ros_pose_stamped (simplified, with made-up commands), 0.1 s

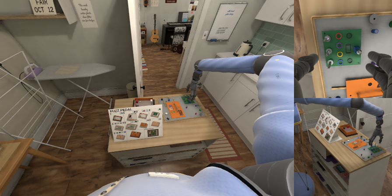R 845 -584 93, -3 0 -100, -100 9 3, 109, tips 0 -67 177, 15 65 178, -15 65 178. Base. Camera 138 -20 869, 68 -8 -73, -13 -99 0
pose: {position: {x: 0.8453, y: -0.5836, z: 0.0935}, orientation: {x: 0.673, y: -0.739, z: -0.009, w: 0.012}}
gripper: {position: 0.1093}
thumb: {thumb_x: 0.0000, thumb_y: -0.0666, thumb_z: 0.1769}
index: {index_x: 0.0152, index_y: 0.0653, index_z: 0.1780}
middle: {middle_x: -0.0152, middle_y: 0.0652, middle_z: 0.1783}
base: {forward: 0.0000, left: 0.0000, turn_left: 0.000}

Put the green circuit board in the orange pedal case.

pose: {position: {x: 0.8447, y: -0.5833, z: 0.0916}, orientation: {x: 0.673, y: -0.739, z: -0.008, w: 0.013}}
gripper: {position: 0.1098}
thumb: {thumb_x: 0.0000, thumb_y: -0.0672, thumb_z: 0.1770}
index: {index_x: 0.0152, index_y: 0.0654, index_z: 0.1786}
middle: {middle_x: -0.0152, middle_y: 0.0656, middle_z: 0.1783}
